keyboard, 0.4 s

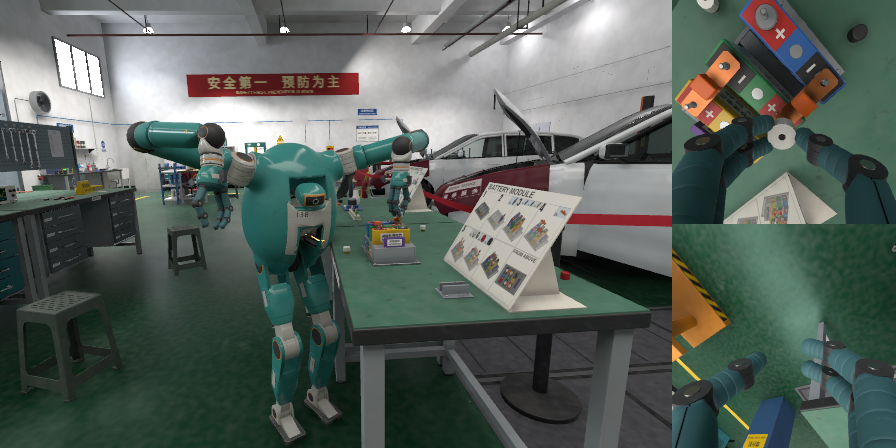R -327 172 941, 3 95 -32, 43 28 86, 31, tips 0 -25 146, 12 24 147, -12 24 147. L 227 221 1326, -3 100 -1, 69 3 73, 18, tips 0 18 145, 12 -17 147, -12 -17 146. Base. Camera 378, 0 19 98, 100 3 0

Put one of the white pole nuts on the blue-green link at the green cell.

R> x1 L> f10 x15
